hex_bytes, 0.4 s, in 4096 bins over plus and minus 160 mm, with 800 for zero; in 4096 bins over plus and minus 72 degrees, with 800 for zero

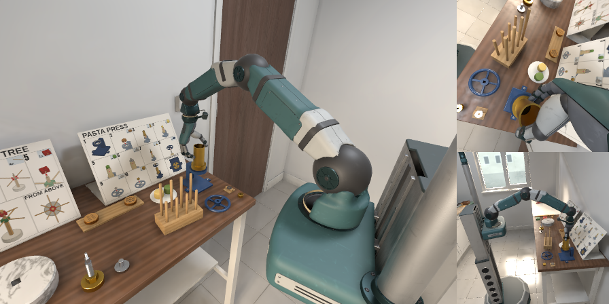R -92 482 946, 54 80 26, -71 60 -36, 58, tips 16 10 125, 24 82 125, 6 85 125. Base. Camera 1528, 4 45 89, 100 -8 0

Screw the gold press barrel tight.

7DE7FD8077FBB46C5A8C6800800800800800800800800800800800800
